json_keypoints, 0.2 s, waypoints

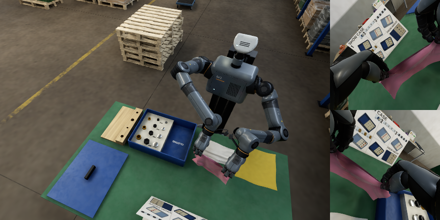R 594 32 1026, 0 0 -100, 99 -15 0, 0, tips 17 43 124, 25 58 124, 6 53 126, -13 49 121. L 619 199 1026, 0 1 -100, -99 15 1, 0, tips 17 -47 123, 25 -61 124, 6 -61 124, -13 -57 121. Base. Camera 1148 80 1985, -58 -31 -76, -51 86 3
{"right": {"points": [593.1, 32.0, 1145.5, 583.7, 33.3, 1025.5, 603.5, 30.3, 1025.6], "thumb": [17.0, 42.8, 123.9], "index": [24.5, 58.1, 124.3], "middle": [5.6, 53.4, 125.7], "ring": [-12.7, 48.7, 121.3]}, "left": {"points": [619.9, 198.3, 1145.8, 609.4, 200.8, 1025.9, 629.2, 197.7, 1025.8], "thumb": [17.1, -46.6, 122.6], "index": [24.8, -61.4, 124.0], "middle": [5.6, -61.2, 124.2], "ring": [-13.4, -56.5, 121.1]}, "base": [0.0, 0.0, 0.000]}

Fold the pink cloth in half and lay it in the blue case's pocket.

{"right": {"points": [576.1, 28.0, 1155.3, 566.7, 30.4, 1035.3, 586.4, 24.9, 1035.4], "thumb": [17.8, 54.5, 119.7], "index": [23.8, 54.0, 123.0], "middle": [5.6, 47.6, 123.1], "ring": [-13.0, 48.6, 121.3]}, "left": {"points": [622.4, 190.4, 1155.6, 612.8, 193.2, 1035.6, 632.0, 187.7, 1035.6], "thumb": [17.9, -53.4, 119.9], "index": [24.6, -58.2, 123.3], "middle": [5.6, -58.2, 123.6], "ring": [-13.6, -57.2, 121.2]}}
